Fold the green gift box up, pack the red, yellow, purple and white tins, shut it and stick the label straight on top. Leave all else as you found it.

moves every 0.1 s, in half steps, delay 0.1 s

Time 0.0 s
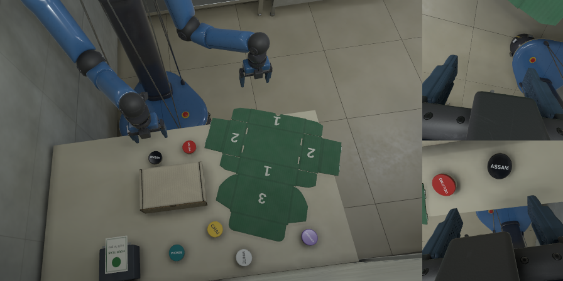C567 R431749359500600500402500482094e381714416 L529768426500600500402500482094e464731468

hold
B500501500
B500504499
B500509497
B500513495
B500517494
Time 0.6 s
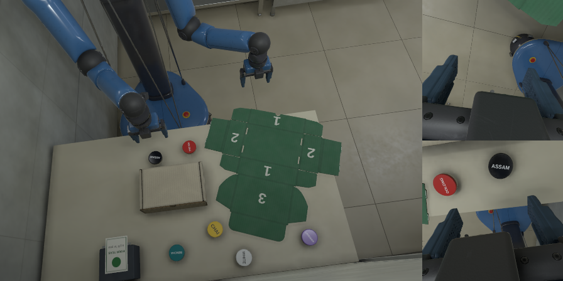C567 R432749359500600500402500483094e382714417 L530767426500600500401500483094e466731468

B500521493
B500526492
B501529491
B501532489
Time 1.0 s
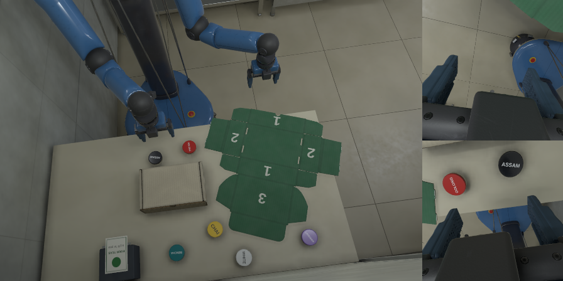C567 R438749360500600500401500485094e390714419 L538768425500600500401500485094e474731468

B500536488
B500539487
B501542486
B501545485
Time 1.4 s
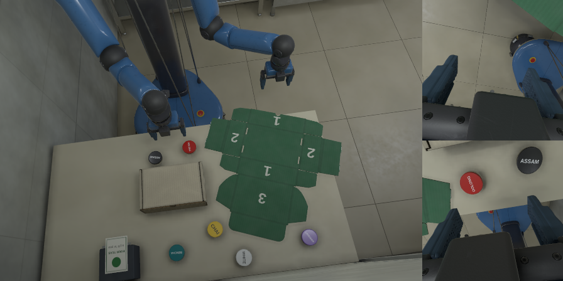C567 R449749361500600500401500488094e403714421 L551768422500600500401500489094e489731468

B501548484
B501550484
B501552483
B501553482
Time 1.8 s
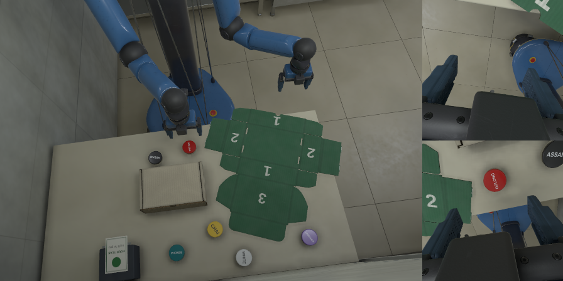C567 R464749361500600500400500493094e421714424 L569768417500600500400500493094e509731466

B501555482
B501556482
B501557481
B501558480
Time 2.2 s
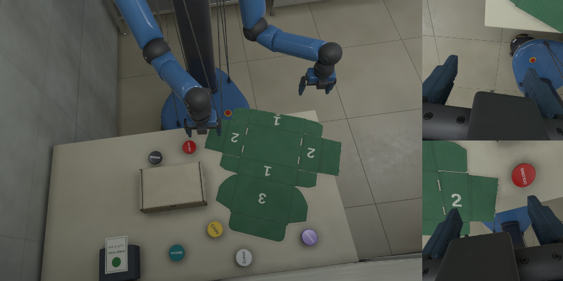C567 R482749361500600500400500499094e442714426 L589768411500600500400500499094e532731463

B501559480
L500500500 B501559481
B501558481
B501557481
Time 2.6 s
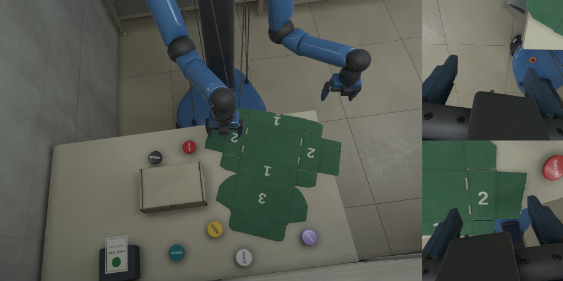C567 R500749360500600500400500505094e464714427 L610768403500600500400500505094e557731459

B501556481
B501555482
B501554482
B501552483
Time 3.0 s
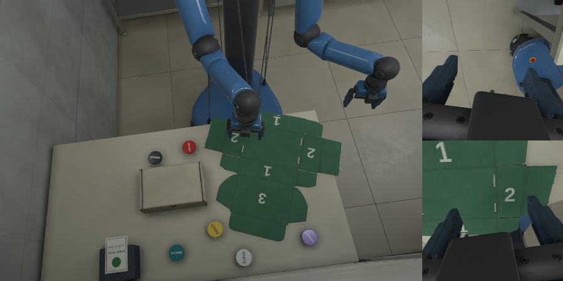C567 R518749358500600500401500511094e485714427 L630768394500600500401500511094e580731453

B501550483
B501547484
B501545485
B501542486
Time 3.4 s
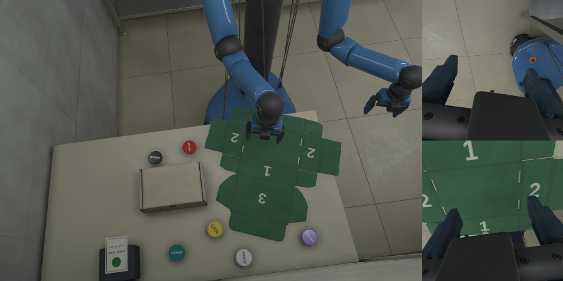C567 R533749355500600500401500516094e505714426 L648768385500600500401500516094e600731446

B501539487
B500536488
B500533490
B500529491
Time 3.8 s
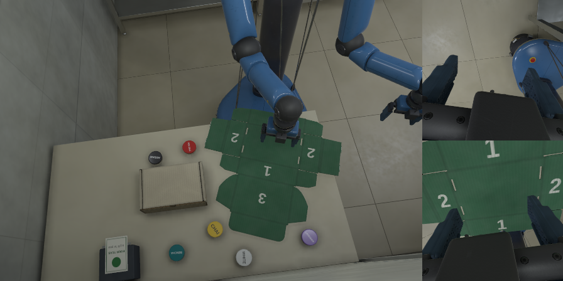C567 R545749352500600500402500520094e520714424 L661768378500600500402500520094e616731441

B501525492
B500521493
B500517494
B500512495
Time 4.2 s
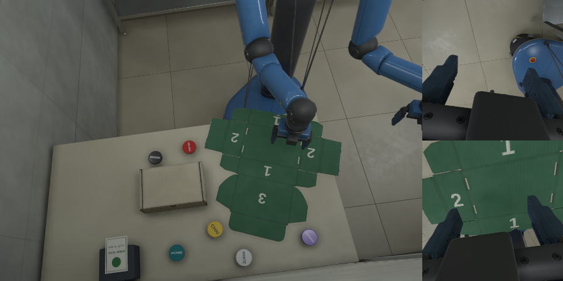C567 R553749349500600500403500523094e529714422 L670768373500600500403500523094e626731437

B500508497
B500505499
hold
hold
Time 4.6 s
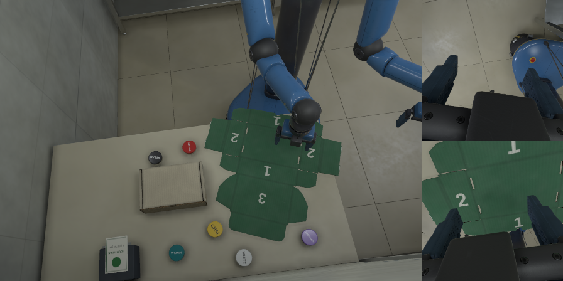C567 R556749349500600500403500524094e533714422 L672768371500600500403500524094e630731435

hold
R467512501499500498460 L452500479501500502460
R434524501499500498460 L405504455501500502460
R420528501501500497460 L390504447501500502460
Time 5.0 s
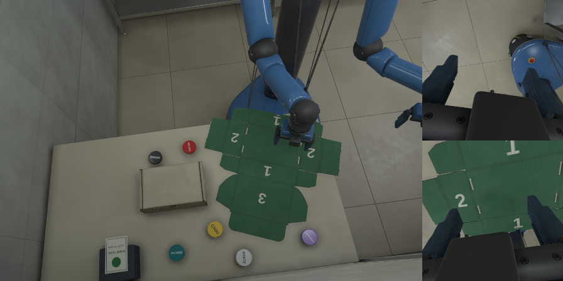C567 R553750349500600500403501524094e531715422 L668768369499600500403499524094e629731435

R420528501500500496500 L388504448500500504500
R422528500 L389504450
R425526501499500498460 L390504449500500504500
R426526503499500498470 L392504448500500504500
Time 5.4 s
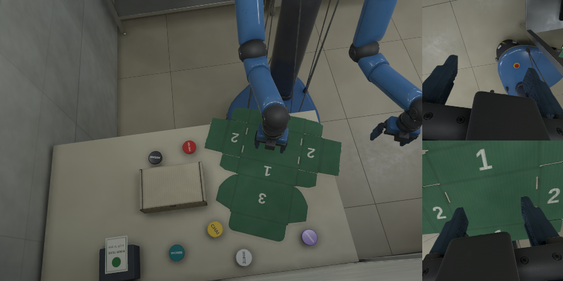C567 R535757349503600500403503524070e523718426 L643769357498600501403498524094e626731432

R425526501499500498500 L392504448500500504500
R422528500499500498500 L390502447500500504460
R422528500498500496500 L388502448500500504500
R425526501 L390504447500500504500
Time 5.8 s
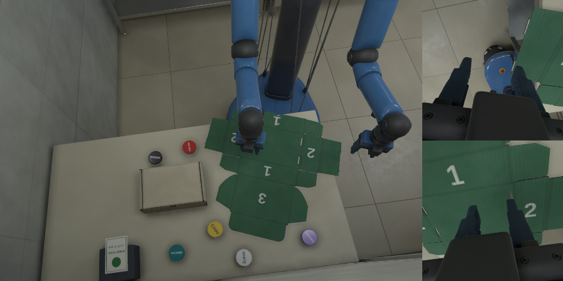C567 R518763349505600499403505524040e516720428 L619770346496600501403495524051e622729423

R425526501499502498500 L390504447500500504500
R428534502499502498500 L390504447500500504500
R436542500499500498500 L395510449500500504500
R453556500499500498500 L415540459500500504500
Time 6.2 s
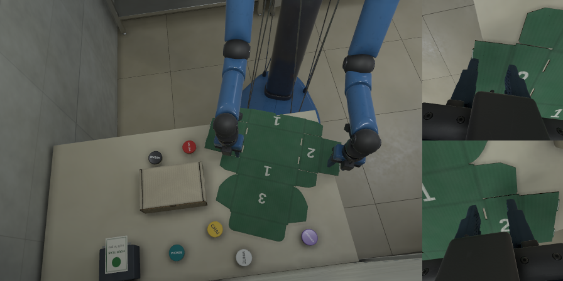C567 R501770349508600498403508524040e509720429 L595771334493600502403493524040e614724411

R473564500499500498500 L439566472
R489542501499500498500 L469548486499500503500
R500512500 L493516495
hold
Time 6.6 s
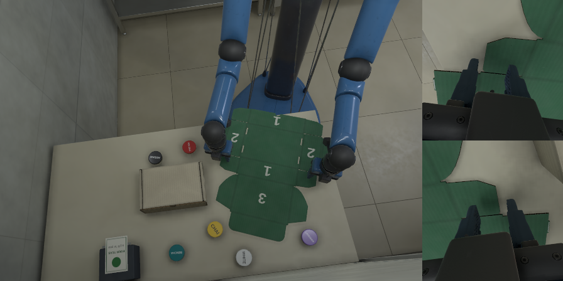C567 R494782349510600498403510524040e506719428 L581781328491600503403491524040e608719403

hold
hold
hold
R504518498 L497518499
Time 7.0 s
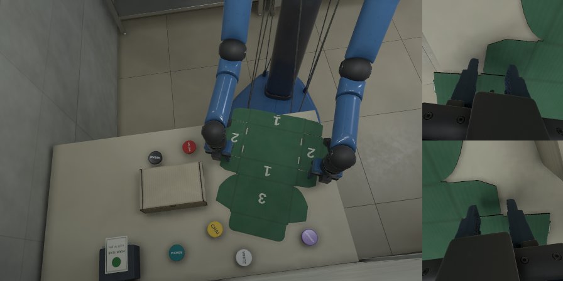C567 R494781349509600498403510524040e506719428 L581781328491600502403491524040e608719403

R509534496 L497534499
R508532498 L497532499
R504520500 L500522500
R500510500
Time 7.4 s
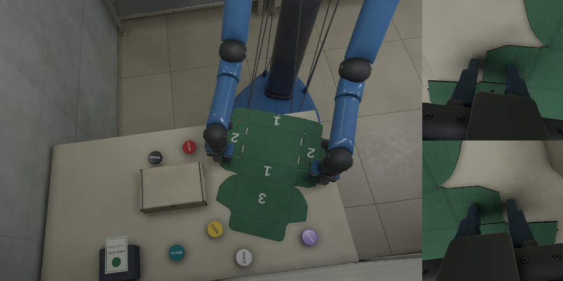C567 R496787349510600498403510524040e507719427 L580787327491600503403491524040e608719402

hold
L500508500
hold
hold
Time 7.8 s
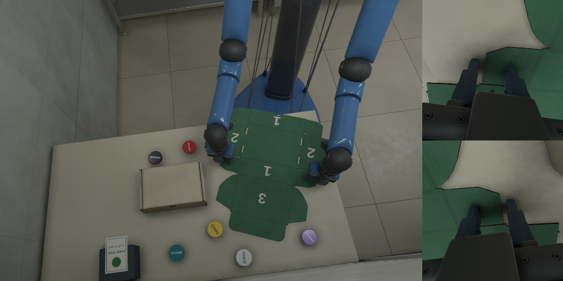C567 R496787349509600498403509524040e507719427 L580787327491600502403491524040e608718402

R508504498 L493504504
R516502497 L485502505
R518502496 L482502504
R513500496 L487500504
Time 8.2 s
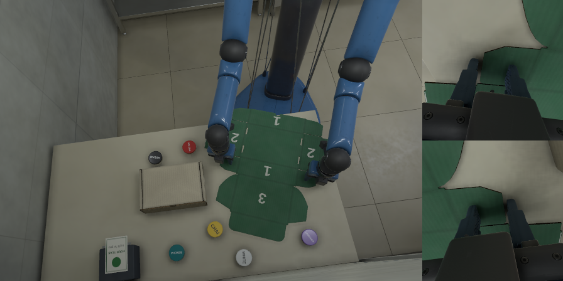C567 R497787348509600498403509524040e507719427 L579787328492600502403491524040e607719402

R510496497 L490496503
R510488497 L490490503
R510478497496500493500 L490478503502500508500
R513472498496500487500 L488470503504500513500
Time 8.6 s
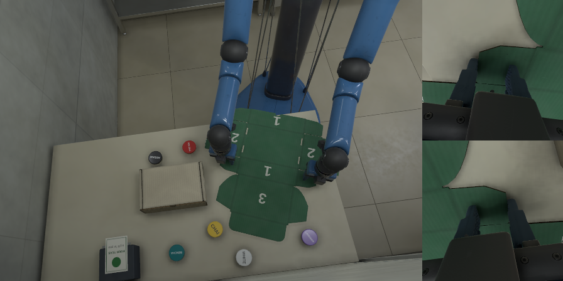C567 R498786348508600498403508524041e508719427 L578787328492600502403492524042e607719402

R517466498496500482500 L483466506504500518500
R521464497495500480500 L478464506505502520500
R528464493495498480500 L472464507505502520500
R534466492496498478500 L466466508506500522500
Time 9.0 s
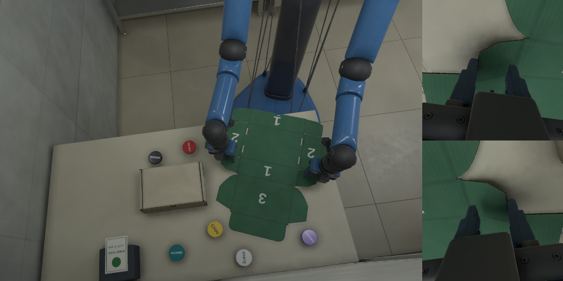C567 R500779348518598495405518524041e506719428 L577779328482598504405482524041e609719402

R542472491495500476500 L457472512507500523500
R551482486495500476500 L449480514508500525500
R564494484495500476500 L436494516507500523500
R574512482496500478500 L426512518508500521500
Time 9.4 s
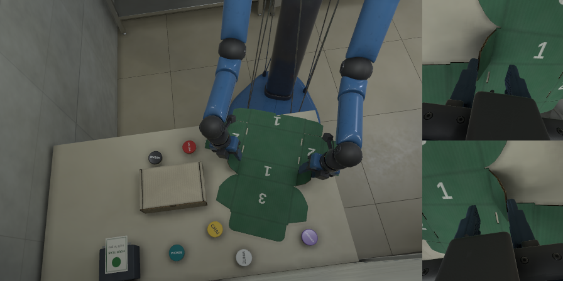C567 R507770346531595491408533523040e506719428 L569770330468594507408467523041e609719402

R575536481 L423536520
R569558482 L429558519504502507500
R551580486503500496500 L446580513
R539560483 L459560502499500503500
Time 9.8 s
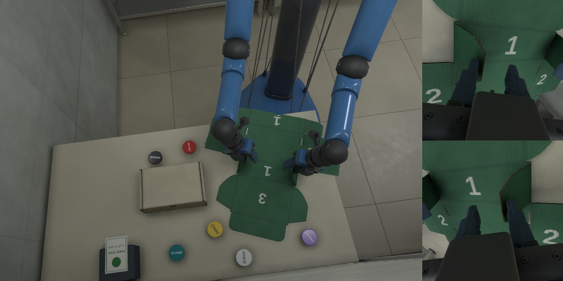C567 R522774343540591490411541522040e510719427 L554774335460591510412459522040e605719403

R522534496 L478534506
R504506505499500503500 L499508507498500496500
R469484513503500521500 L535484499494500478500
R433476517510500539500 L565476484490500461500
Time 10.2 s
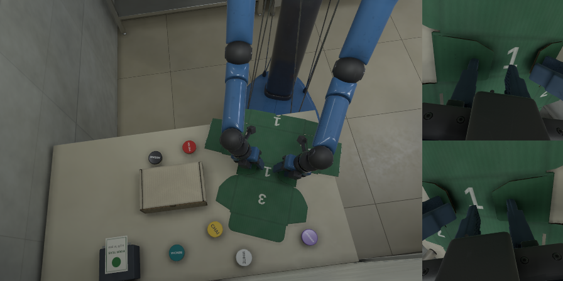C567 R527782340540591490412541522040e512718425 L549782335460591510411459522040e602718402

R418504509514500551500 L575504468488500448500
R421534498514500556460 L570534461487500446460
R452528497509500536500 L543528474491500464500
R483508497 L515508490
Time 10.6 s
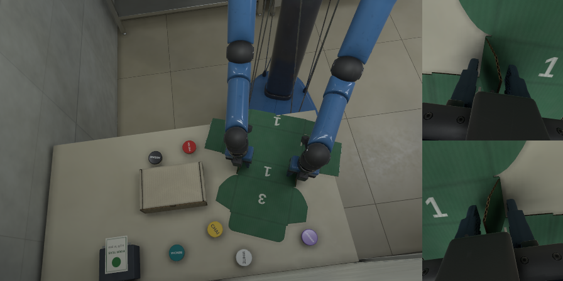C567 R511783343506600499403506524040e513717423 L564783329494600502403494524040e600716401

hold
R500498504501500502500
hold
hold
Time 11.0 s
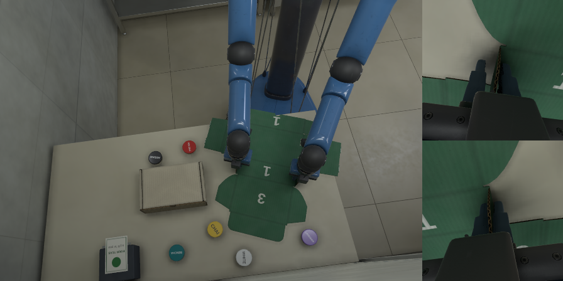C567 R509784342500600500403500524007e514716422 L566784328500600500403500524014e599715400

R496500500
hold
hold
hold
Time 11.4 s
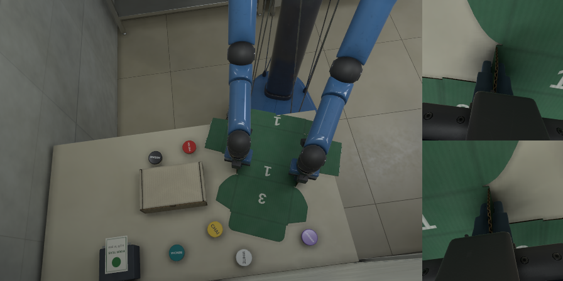C567 R510784342501600500403501524006e514716422 L565784328499600500403499525006e599715400

R497496504485500505500 L505496502485500501500
R498490505469500509500 L504492505468498507500
R501486511457500512500 L504488509456498510500
R502484513450500516500 L503486512447500510500
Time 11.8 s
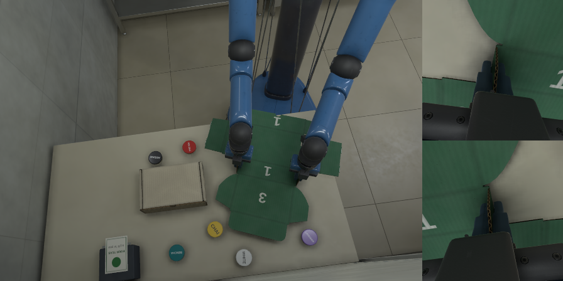C567 R510783342497599484403501524006e515721429 L565783329495599485403499524006e602720407

R503486514443500516500 L504486513442498513500
R503486516439500516500 L505488515438498515500
R502488517437500517500 L506490517438500515500
R503490519439500516500 L508492516438500515500
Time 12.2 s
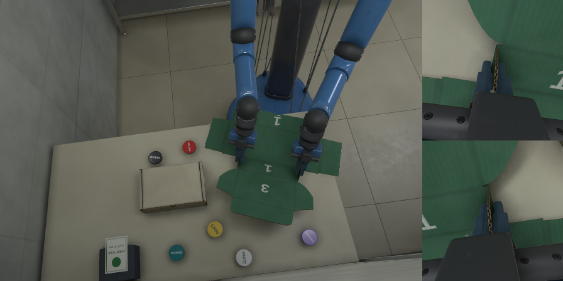C567 R510779346486582444403500525006e517730455 L566779332487582444403500524006e612730431

R503492519443500515500 L508494516441498516500
R502496517447500515500 L508496516446498513500
R502498513462500509500 L504498513462500509500
R500500509482500504500 L504502507480500505500
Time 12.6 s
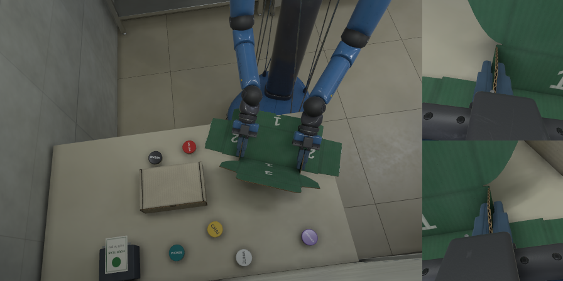C567 R511777350479551416403500524006e517732476 L567777336480551416403500524006e622732449

R496504497508500498500 L502504495508498498500
R494506487532502493500 L500506487531498491500
R494508483544502490500 L498508483543500488500
R493512481554500487500 L497512479554500487500
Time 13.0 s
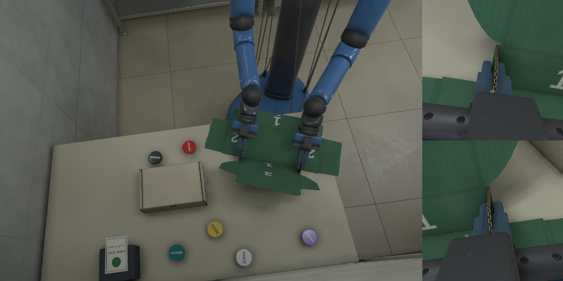C567 R511778349480560422403500525006e517732475 L567778335481560423403500524006e621732448

R493516481564500484534 L496516478564498484534
R494516483557500485500 L497516481557500485500
R497514488544500490500 L498514487544500490500
R499510494530500494500 L499512494530498492500
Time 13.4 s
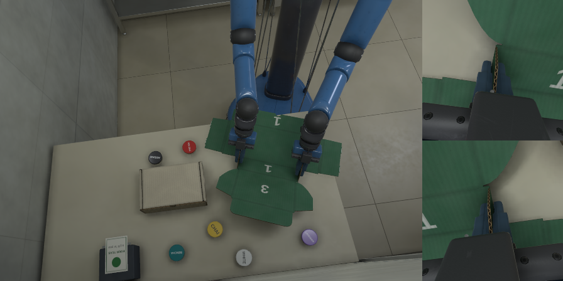C567 R510780345489588454403500524013e517730454 L566780331488588454403500525009e611730430

R500500496520500495500 L498502496520500495500
R507494532517500494500 L509494531517500498500
R518484574514500493500 L519484575517500498500
R520482599512498492500 L529482597515502499500
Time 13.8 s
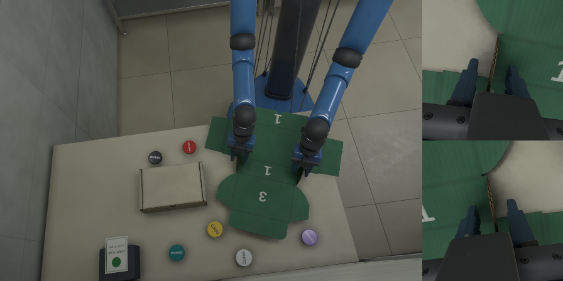C567 R511781349493595470403501524040e516728446 L567781335492595470403499524040e608728423

R516486606514498491500 L536484601514502502500
R504494605514500491500 L547494595516500501500
R492502602514500491500 L556502586518500500500
R485506601515498490500 L562506581518502500500
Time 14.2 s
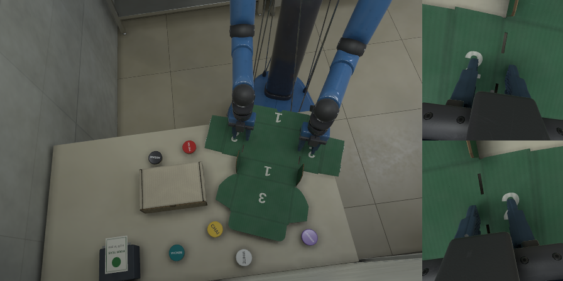C567 R513778372500598479403505524040e516732462 L576778356491598481403496525040e616731437

R480508601516498492500 L565508582516502501500
R482520600514500493500 L564518580516500501500
R485534596514500491500 L560532577516500501500
R490528565 L539528552512500501500
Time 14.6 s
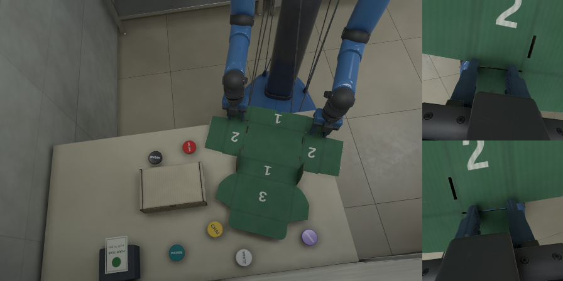C567 R509782395506599490403509524040e517732477 L590782374490599494403492525040e622732451

R496510524504500498500 L514512520
hold
hold
hold
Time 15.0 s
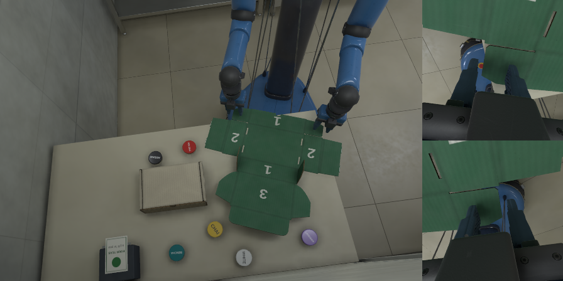C567 R508784400508599492403510524040e518732483 L594784379489599497403490524040e624732457

R500500500
R501504502 L501502502
R505512502 L500512500500502500500
R509518500 L497520499
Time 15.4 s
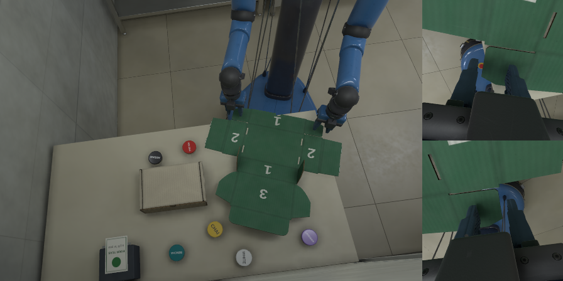C567 R508785400508599492403510524040e518732483 L594785379489599497403490524040e624732457

R513512498 L490514503
R514504497 L487504504
R512500497 L488500503
R508498498 L490498503
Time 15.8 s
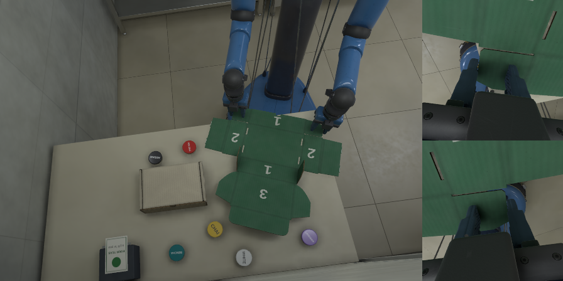C567 R511787400508599492403510524041e518732484 L592787379490599497404491525041e624732457

R508494498 L492492502
R510486497 L492486502
R510476497498500492500 L489478501502500508500
R510470497497500486500 L487470502504500513500
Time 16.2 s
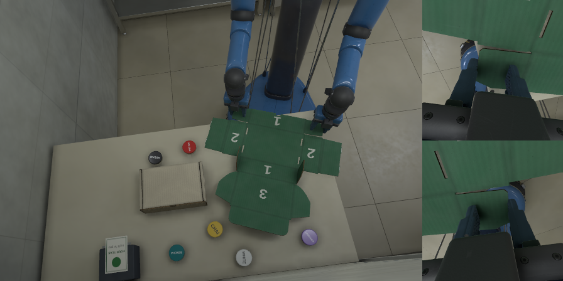C567 R512785400507599493403509524042e518732483 L591785380490599497404491525042e624732456

R515466495496498482500 L484466503504502518500
R522464494495498480500 L480464505505502520500
R528464493494498478500 L474464506506502522500
R533468490496498478500 L467468510506502522500
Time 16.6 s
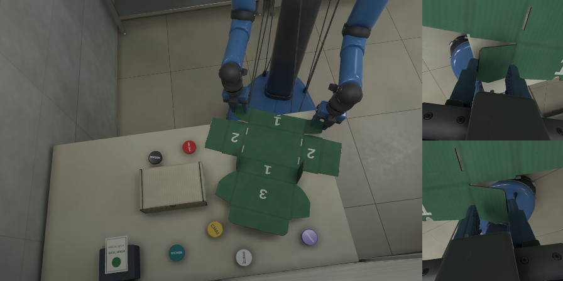C567 R514777399519598490405521524041e518732483 L589777380479598500405480525041e624732456

R539470488496498478500 L461470510506502522500
R546474489494498478500 L454474511507502523500
R556484486494498478500 L443484515506500522500
R564498484496498482500 L435498518503500516500
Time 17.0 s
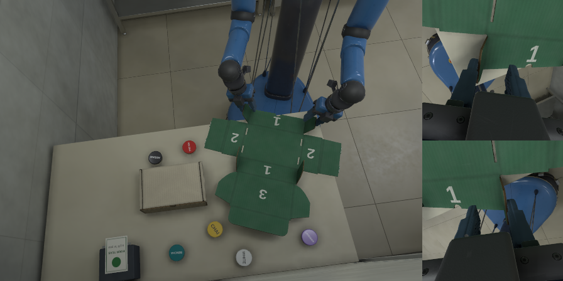C567 R524771397534593486409536521040e518732482 L579771382463593505410463525041e623732455

R565516484 L434516519
R562532485 L439532516500500504500
R549548487 L452548510
R536552491 L466552508501500502500
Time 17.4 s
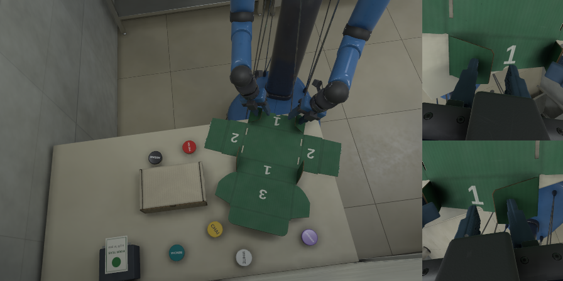C567 R538776393539591485411542520040e517732481 L565776386458591505412458524040e624732455

R518532496 L482534504
R496506502497502504500 L503506501496500497500
R469480509490504520500 L532480493480498485500
R450470516478506537500 L550468489463494478500
